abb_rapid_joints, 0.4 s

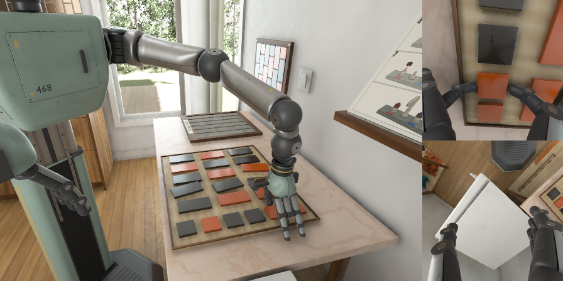R joints -36 134 44 117 -72 29 61, 469 -292 290, 0 0 -100, 0 100 0, 126, tips 0 -75 145, 23 74 147, 0 74 147, -23 74 147. L joints 83 16 -109 43 -71 10 75, 673 219 13, 0 0 -100, -70 71 0, 53, tips 0 36 133, 23 -102 129, 0 -35 134, -23 -101 130. Torso joints 793. Base. Camera 782 -355 520, -45 78 -44, 87 50 0
T_ROB_R: MoveAbsJ [-36.0,133.9,44.1,116.9,-71.9,29.4,60.9], vmax, fine, tool0;
T_ROB_R: g_MoveTo 126.1;
T_ROB_R: Set_thumb [0.0,-75.3,145.1];
T_ROB_R: Set_index [23.0,73.6,146.7];
T_ROB_R: Set_middle [0.0,73.6,146.7];
T_ROB_R: Set_ring [-23.0,73.6,146.7];
T_ROB_L: MoveAbsJ [83.5,15.8,-108.7,43.5,-70.9,10.0,75.1], vmax, fine, tool0;
T_ROB_L: g_MoveTo 53.1;
T_ROB_L: Set_thumb [0.0,36.1,132.6];
T_ROB_L: Set_index [23.0,-102.4,129.4];
T_ROB_L: Set_middle [0.0,-34.7,134.4];
T_ROB_L: Set_ring [-23.0,-101.4,130.3];
Set_torso [792.9];
Set_base [0.0,0.0,0.0];

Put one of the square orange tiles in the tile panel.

T_ROB_L: MoveAbsJ [83.5,15.9,-108.6,43.7,-70.9,9.9,75.2], vmax, fine, tool0;
T_ROB_L: g_MoveTo 39.6;
T_ROB_L: Set_thumb [0.0,27.8,129.3];
T_ROB_L: Set_index [23.0,-101.9,128.9];
T_ROB_L: Set_middle [0.0,-26.5,131.1];
T_ROB_L: Set_ring [-23.0,-102.9,128.9];
Set_base [0.1,-0.1,0.0];
